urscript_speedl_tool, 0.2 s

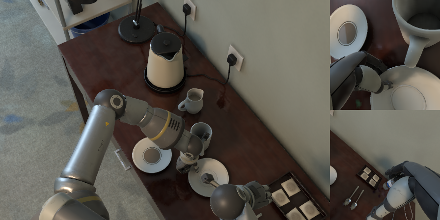R 217 968 320, 0 100 0, 85 0 53, 81, tips 13 -10 103, 18 89 104, 3 90 105, -11 90 102, -24 88 86. L 126 1346 559, 50 82 -27, 72 -57 -39, 9, tips 12 -32 105, 20 -51 106, 5 -55 105, -8 -34 55, -18 -33 50. Camera 1369, 1 86 52, 100 -1 0

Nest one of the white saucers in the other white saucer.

speedl(in_tool([0.000, 0.000, 0.000, 0.00, 0.00, 0.00]), a=5) # right
rq_move(0) # right
set_thumb([0.000, 0.000, 0.000]) # right
set_index([0.000, 0.000, 0.000]) # right
set_middle([0.000, 0.000, 0.000]) # right
set_ring([0.000, 0.000, 0.000]) # right
set_little([0.000, 0.000, 0.000]) # right
speedl(in_tool([0.000, 0.000, 0.000, 0.00, 0.00, 0.00]), a=5) # left
rq_move(244) # left
set_thumb([0.000, -0.007, 0.000]) # left
set_index([0.001, 0.014, 0.001]) # left
set_middle([0.001, 0.006, 0.000]) # left
set_ring([0.000, 0.000, 0.000]) # left
set_little([0.000, 0.000, 0.000]) # left
